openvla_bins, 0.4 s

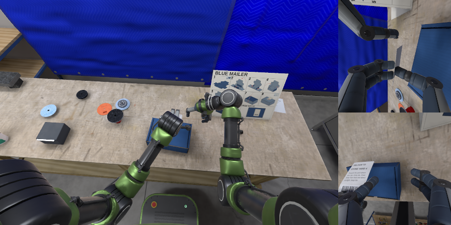R 144 24 834, -19 42 89, 96 25 9, 70, tips 0 -44 146, 12 43 147, -12 43 147. L 32 21 821, 15 -38 91, -10 91 40, 0, tips 0 7 129, 12 -7 130, -12 -7 130. Base. Head 3 57. Camera 1792, 0 -54 -84

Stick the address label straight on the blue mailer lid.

127 128 128 128 128 128 142 128 128 128 128 128 128 128 128 128 127 128 128 128 128 128 0 128 128 128 128 128 127 128 128 128 128 128 128 128 128
